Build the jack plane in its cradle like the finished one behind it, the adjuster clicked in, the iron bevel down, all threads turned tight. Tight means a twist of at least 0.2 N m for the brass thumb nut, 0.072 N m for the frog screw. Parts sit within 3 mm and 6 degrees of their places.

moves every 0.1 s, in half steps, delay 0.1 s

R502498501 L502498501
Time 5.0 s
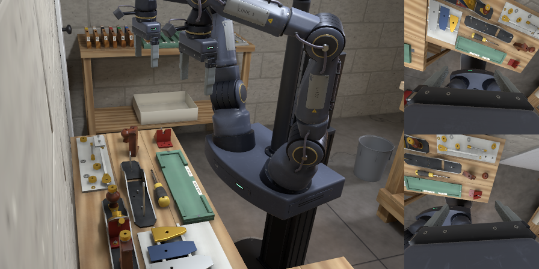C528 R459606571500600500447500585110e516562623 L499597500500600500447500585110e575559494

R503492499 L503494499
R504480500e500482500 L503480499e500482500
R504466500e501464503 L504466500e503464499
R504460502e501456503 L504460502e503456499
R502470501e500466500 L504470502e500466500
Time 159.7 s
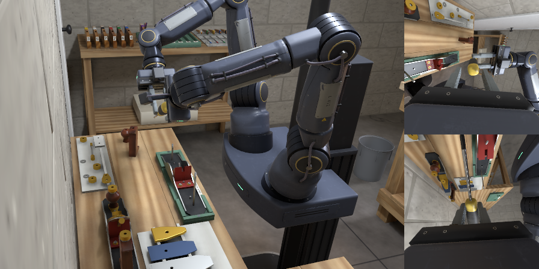C528 R477626517523566428595500531027e526552592 L482613499475559576489420559050e571553464

R501558488527500508500e494500454 L525544436450544531500
R503578480527500508500 L529554429448550531500
R502590476527500508500 L533560421447554527492
R502594476525502508500 L533564419450554521500
R502598476523502507500 L534564417451558517497
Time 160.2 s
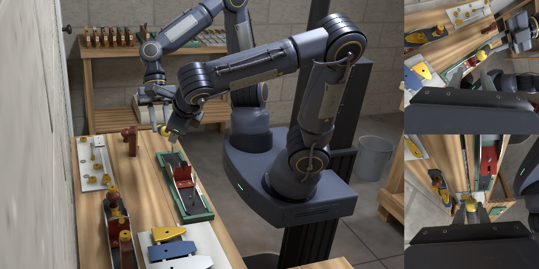C528 R477642513518581444595500531027e523553580 L489625481482583554535454582039e573553463

R502596476521500507500 L531562421452560513500
R501598478523500507500 L530560423453564509500
R499596479526502510500 L529554429454564506500
R500584484522502509500 L527544436455566500500
R500562490515500506500 L522532450458564496500
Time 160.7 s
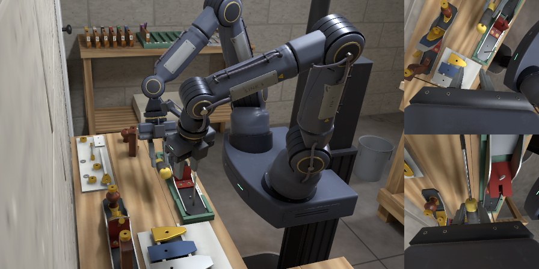C528 R476668507512592463595500530027e517559559 L497641460493598521579492560036e572554462

R502540499508500502500 L514518466468552495500
R501518502 L506506485484526496500
R501502502 L502500499494506499500
hold
hold
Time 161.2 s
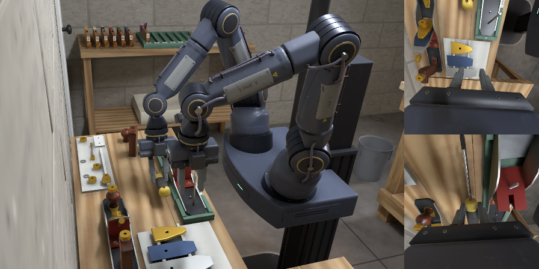C528 R476677505510595469595500530027e516563551 L500646452500600500595500530036e570554463

hold
hold
L501498504
R501496502
hold
hold
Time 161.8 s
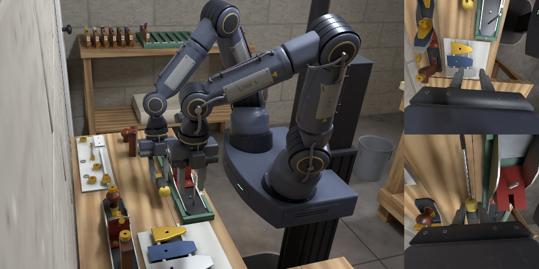C528 R476677505510595469595500530027e516563551 L500646452500600500595500530036e570554463

hold
R501516504
R501532504502502500500
R501534504
R501528502e490514483
R501522502
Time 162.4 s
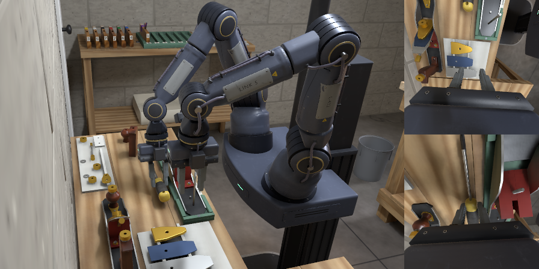C528 R476682506509595470596500529027e513566549 L500646452500600500595500530036e570554463

R501518502
R500510502
hold
hold
R502500500500500502510
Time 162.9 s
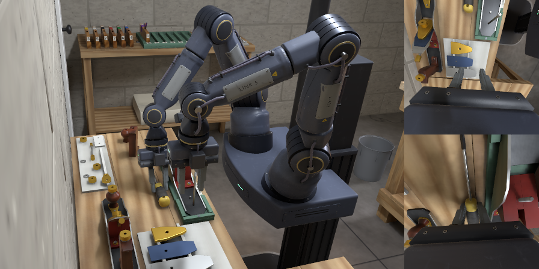C528 R476686506509595470596500529027e511568547 L500646453500600500595500530036e570554463

R502500500500500502507
hold
hold
R501494502
R501474502
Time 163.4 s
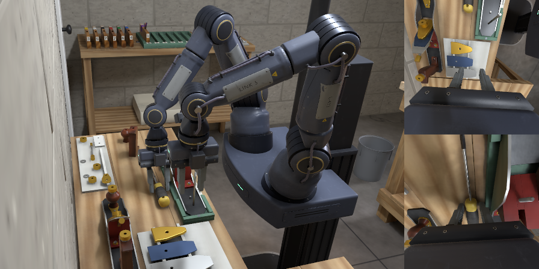C528 R476686506509595470596500529037e511568547 L500646452500600500595500530036e570554463

R499452506500498500500
R492440519499488504500
R486440536500476508500
R481446547501456515500
R478454548502440519500
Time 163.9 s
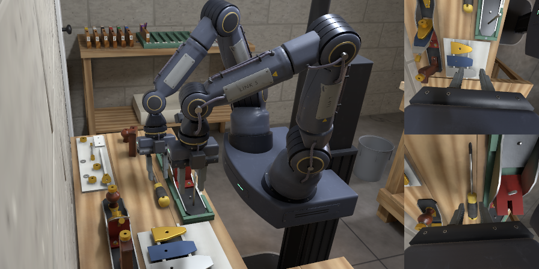C528 R474675509509595471593503537034e516562553 L500646452500600500595500530036e570554463

R476460550503430521500
R478464552503426521500
R478470552503426521500
R477472554504428519500
R475476554504428517500
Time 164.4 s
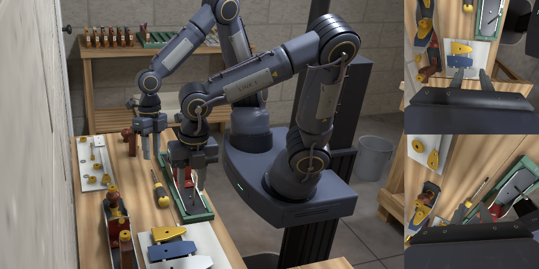C528 R468665522507597477553516583034e516558566 L500646453500600500595500530036e570554463

R475478554504426517503
R475482554505426515500
R478484552505426515500
R477488554505426514500e494500527
R475488554505424514500
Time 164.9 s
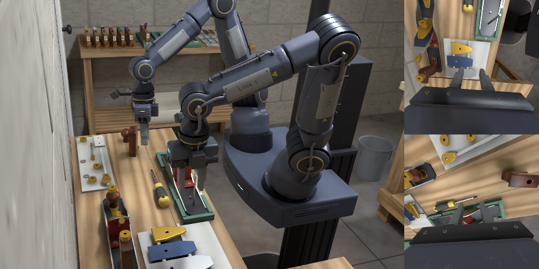C528 R461660536505599485489516598037e514556577 L500646453500600500595500530036e570554463

R475492554506426512500
R478494552506426510500
R478494552508426510500
R478496552508424510500
R478496550506424508500
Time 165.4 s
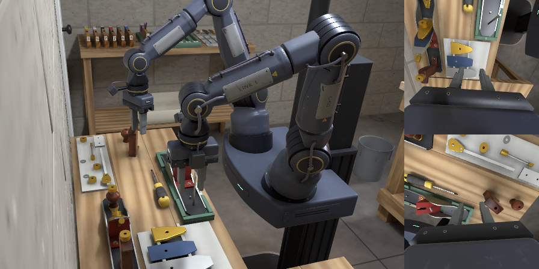C528 R455658549503600492429507570037e512557584 L500646453500600500595500530036e570554463

R478498550507424506500
R479498546507426504500
R482498541507436504500
R490498526505458503500
R497500512
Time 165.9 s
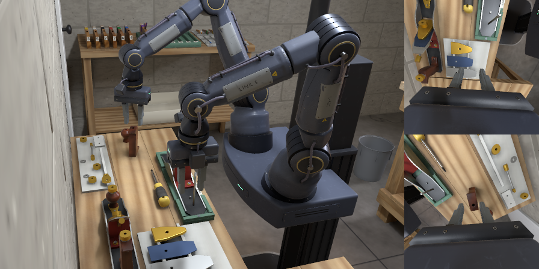C528 R449658561500600499401501512037e509558590 L500646453500600500595500530036e570554463

hold
hold
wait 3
R504500499
hold
hold
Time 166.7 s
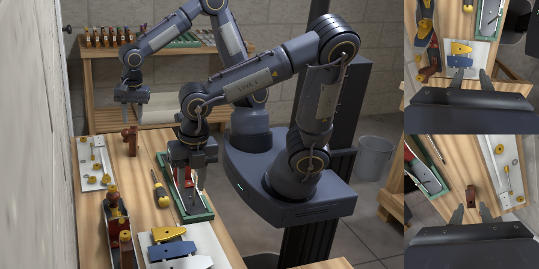C528 R448658563500600500400500505037e509558591 L500646453500600500595500530036e570554463

hold
R502518500
R504538499
R504548499
R502542500
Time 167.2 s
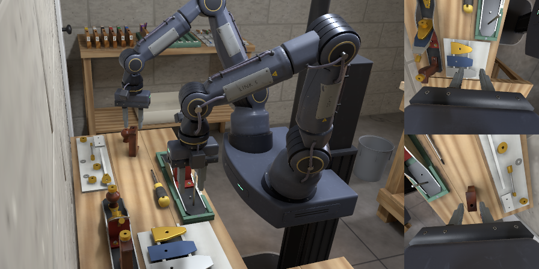C528 R449663562500600500400500505037e508559590 L500646453500600500595500530036e570554463

R501526502
hold
hold
R502498500500500500463
hold
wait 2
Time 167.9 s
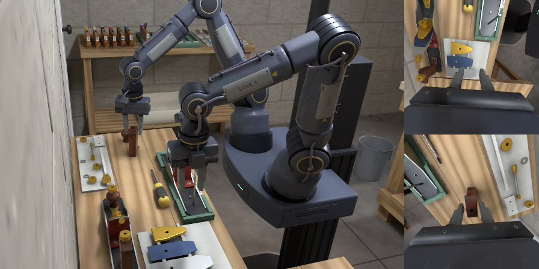C528 R449668562500600500400500505037e505561589 L500646453500600500595500530036e570554463

hold
hold
hold
hold
R503474497
R509450490500498500500
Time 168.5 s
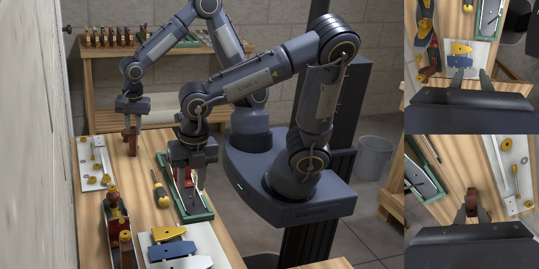C528 R449668562500600500400500505024e505561589 L500646453500600500595500530036e570554463

R523440462500492500500
R542448436500488500500
R550454419500488500500e529484480
R553458416500488500500
R556460410500490500500
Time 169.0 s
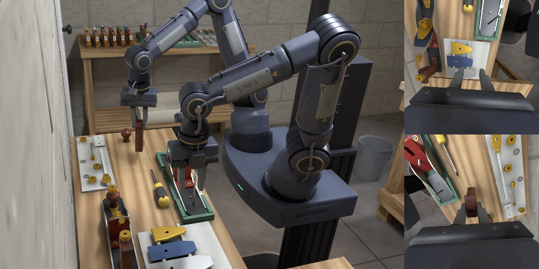C528 R457655548500600500400500497024e512557588 L500646453500600500595500530036e570554463

R553464414500492500500
R556464410498492500500
R555464412498492500500
R555466412500492500500
R556466410500492500500
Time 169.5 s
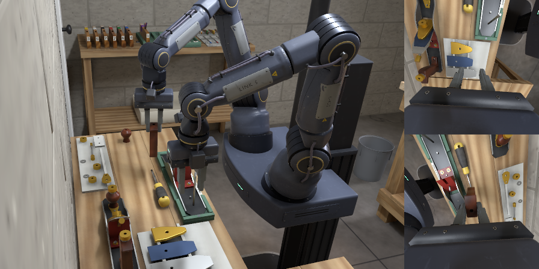C528 R471645525500600500401500489024e517555582 L500646453500600500595500530036e570554463

R556466410500490500500
R553466412498490500500
R556466410498490500500
R553468414500492500500
R555468412500490500500e514510440
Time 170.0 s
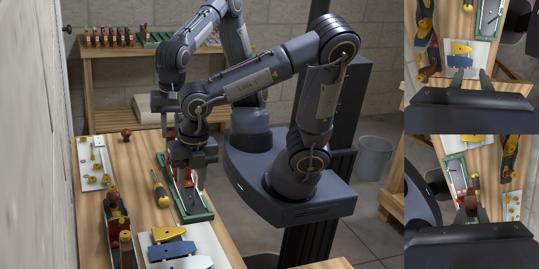C528 R485637502500600500402500481024e519555571 L500646453500600500595500530036e570554463

R552470418498488500500
R542476436498486500500
R529482455500488500500
R516490477500492500500
hold
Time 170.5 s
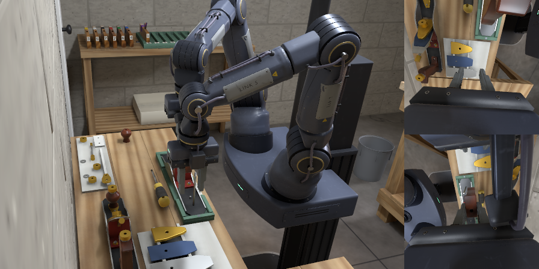C528 R496631484500600501404500471024e521558558 L500646452500600500595500530036e570554463

hold
hold
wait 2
R501498504
hold
hold
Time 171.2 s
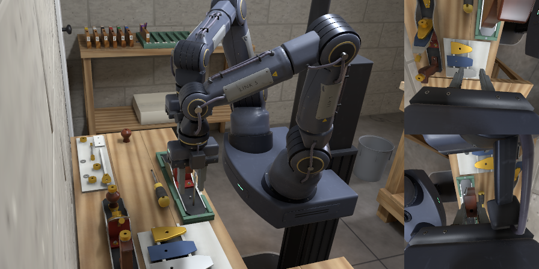C528 R496631484500600500404500470024e521558557 L500646452500600500595500530036e570554463

hold
R515502508
R528506511500498500500
R534506512
R530508511
R519510508
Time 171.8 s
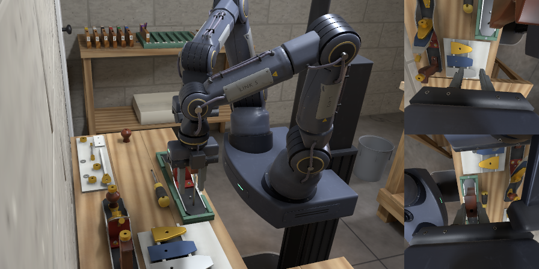C528 R501632486500600500405500470024e523557559 L500646452500600500595500530036e570554463

R509514506
R501514502500500498500
R501514502
R501508502
hold
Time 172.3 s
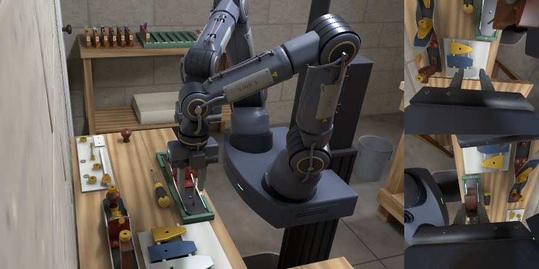C528 R502636486501600501405501470024e523557559 L500646452500600500595500530036e570554463

R501498502
hold
R501502502
R501520502
R501542502
R500558502
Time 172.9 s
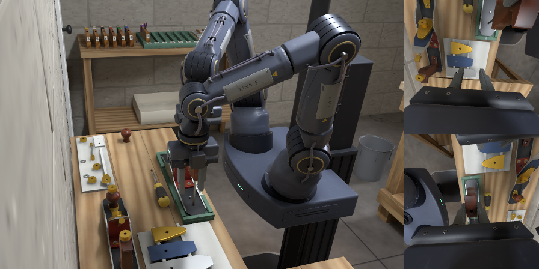C528 R502639486501600501405501470024e523557558 L500646452500600500595500530036e570554463

R501564502
R501566502
R501562502
R501558504
R501550504
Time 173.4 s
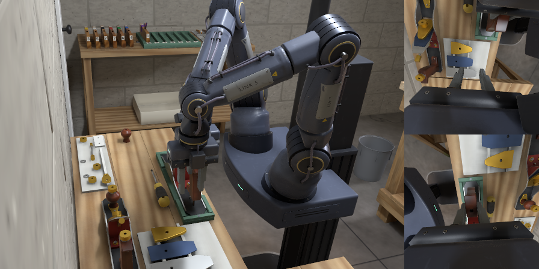C528 R502656486501600501405501470024e520560553 L500646452500600500595500530036e570554463

R501538502
R501524502
R501512502
hold
hold
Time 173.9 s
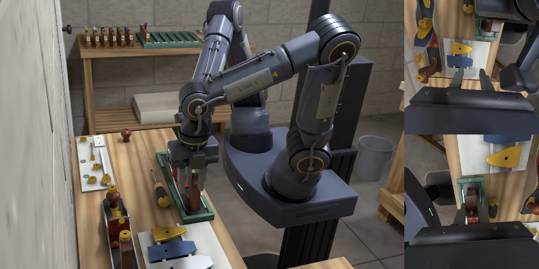C528 R502664486501600501405501470024e519562550 L500646452500600500595500530036e570554463

R501500502498500501514
hold
R501500502500500500500
hold
hold
hold
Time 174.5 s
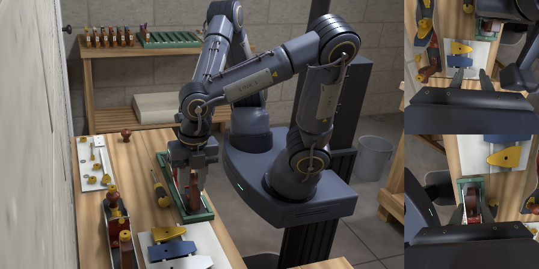C528 R502664487501600501405501470038e519563550 L500646452500600500595500530036e570554463

R501484502
R501460502
R494440507e513484526
R479432520500500502500e510482535
R456440537500500502496e500482545
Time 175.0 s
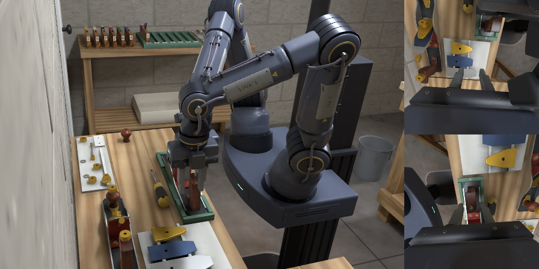C528 R502657487501600500405501470038e520561553 L500646452500600500595500530036e570554463

R435460557500500502500
R420474570500500502492
R415482573500502502500
R415488573500502502492
R415494573
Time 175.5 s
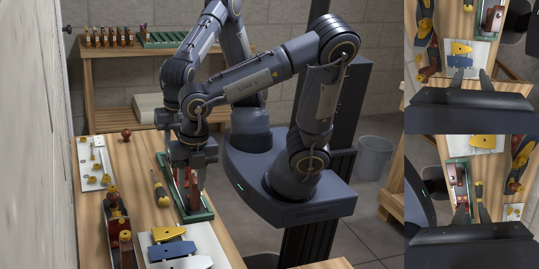C528 R485647500499600500405499470030e517557566 L500646453500600500595500530036e570554463

R415498575499500504500
R415500573
R415504573500500502495
R413508572500502502500
R413512574
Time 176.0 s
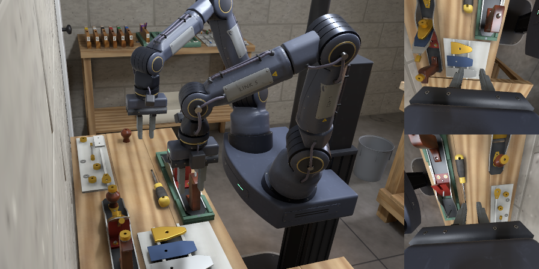C528 R462647519497600499405497470022e511558575 L500646453500600500595500530036e570554463

R415514573
R418518569500500502495
R415522573499500504500
R418526571
R420532570
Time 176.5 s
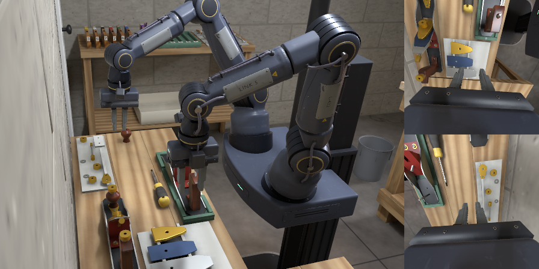C528 R439651537496600498404496471017e501563580 L500646453500600500595500530036e570554463

R421542568500502502500e454536502
R423550564499502504500e452540501
R432560556499502504497
R443572550
R456576537
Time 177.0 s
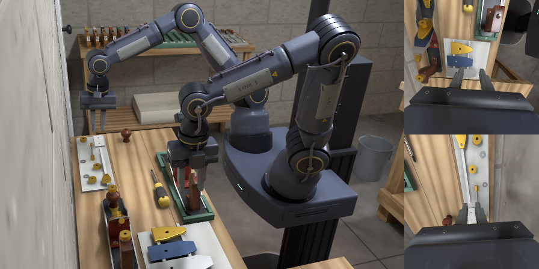C528 R419663554494600498404494472017e489573582 L500646453500600500595500530036e570554463

R475566519
R490544506
R500518502
R502502500500500502500
R502498500
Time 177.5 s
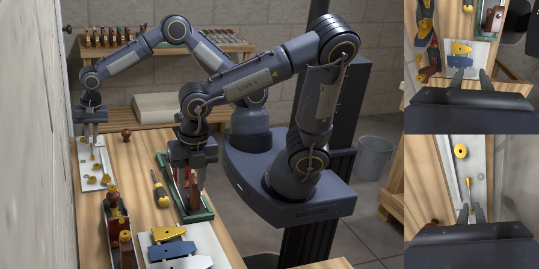C528 R412677559494600498404494472014e482581582 L499646453500600500595500530036e570554463

hold
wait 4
R502498499
hold
hold
hold
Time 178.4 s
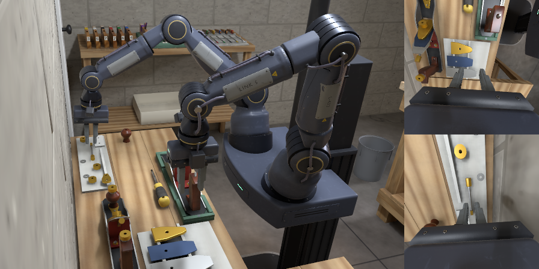C528 R412677559494600497404493472014e482581582 L500646453500600500595500530036e570554463

R504516501
R504534501
R504544501
R500536500
R500522500
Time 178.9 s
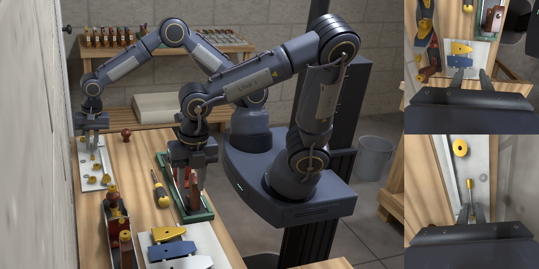C528 R413684559494600498404493472014e480583582 L499646453500600500595500530036e570554463

hold
hold
R501500502500500502486
hold
hold
hold
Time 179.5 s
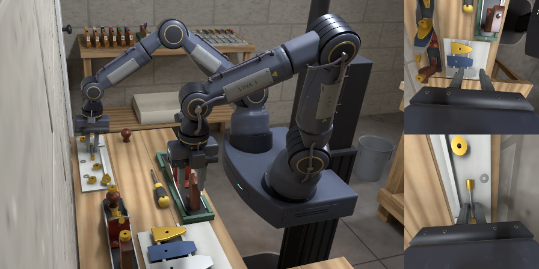C528 R413686559493600497404493472014e479584582 L500646453500600500595500530036e570554463

hold
hold
hold
hold
R504474501 L502500525502500500500
R511448498 L502504552504500501497
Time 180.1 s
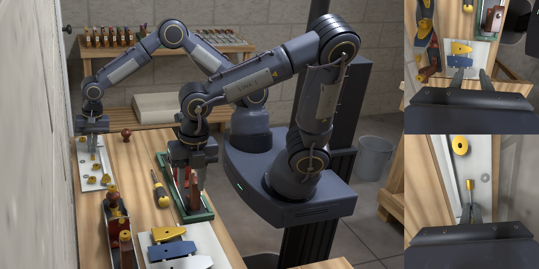C528 R413686559493600497404493472004e479584582 L500646453500600500595500530036e570554463

R530426484488500497500 L502506581503500503500
R554426470479500493500 L503508595505500503500
R573438460474500490500 L502508605506500501500e490494518
R587452451474498490500 L502510605506498501500e483494521
R595464446475498492500 L500510605506498501500e481496520
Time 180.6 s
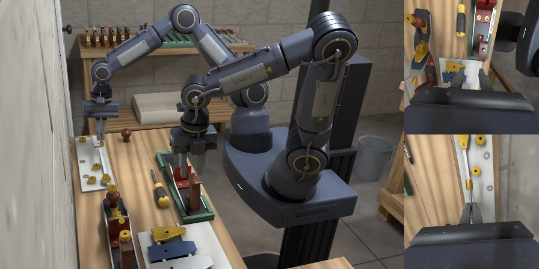C528 R424669552498599483404493473004e488574588 L499648475499600504595500530033e570553465

R601470444477498493500 L501508601508500502500e479498520
R599476445479498493500 L502506581
R599480445479498493500 L501504558504500501500
R601484444479498493500 L501502533
R599486445481500494500
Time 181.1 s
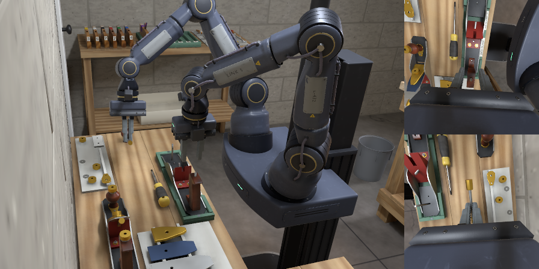C528 R450663538504593464404494473004e500564595 L499650496498600508595500531033e565552470

R601488444479500493500
R599492447479498493500
R601496447479498493500
R601496446477498493500
R599500445473498492500
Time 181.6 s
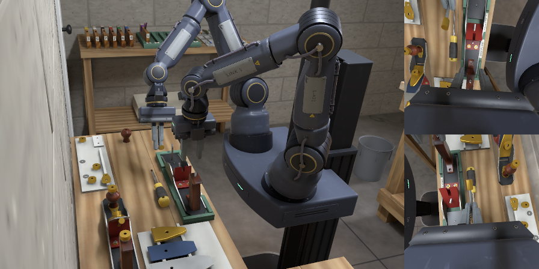C528 R476661524509585448404494474004e508560600 L499650497498600508595500531033e565552470

R592504448471498491500
R572514457477498493500
R547520468484500496500
R523516483
R508506494498500500500
